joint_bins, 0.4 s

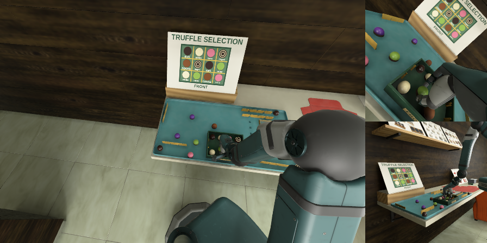R joints -53 36 133 -26 0, 318 363 45, 0 0 -100, 61 79 0, 14, tips 15 26 124, 15 66 125, 6 45 64. Torso joints 710. Base. Head 55 58. Camera -20 230 797, 30 43 -85, 82 -57 0

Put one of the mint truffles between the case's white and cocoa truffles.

128 134 126 123 128 38 128 123 129 127 132 129 128 128 128 128 128 128 128 128 128
